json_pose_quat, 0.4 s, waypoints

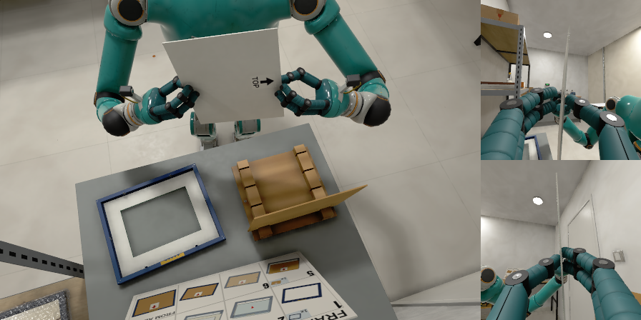R 425 -70 291, 5 82 57, 99 -10 5, 0, tips 0 -6 145, 12 7 146, -12 7 146. L 442 126 315, -6 -93 36, -100 5 -3, 12, tips 0 15 145, 12 -14 146, -12 -14 146. Camera 852 1 858, -42 4 -91, 6 100 2
{"right": {"position": [0.425, -0.070, 0.291], "rotation": [0.587, -0.330, -0.329, -0.662], "gripper": 0.000, "thumb": [0.000, -0.006, 0.145], "index": [0.012, 0.007, 0.146], "middle": [-0.012, 0.007, 0.146]}, "left": {"position": [0.442, 0.126, 0.315], "rotation": [0.593, 0.380, -0.417, 0.574], "gripper": 0.012, "thumb": [0.000, 0.015, 0.145], "index": [0.012, -0.014, 0.146], "middle": [-0.012, -0.014, 0.146]}}

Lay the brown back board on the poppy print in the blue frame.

{"right": {"position": [0.440, -0.094, 0.276], "rotation": [0.510, -0.354, -0.397, -0.676], "thumb": [0.000, 0.014, 0.133], "index": [0.012, -0.010, 0.137], "middle": [-0.012, -0.009, 0.138]}, "left": {"position": [0.479, 0.163, 0.315], "rotation": [0.552, 0.451, -0.450, 0.538], "gripper": 0.018, "thumb": [0.000, 0.018, 0.145], "index": [0.012, -0.017, 0.146], "middle": [-0.012, -0.017, 0.147]}}
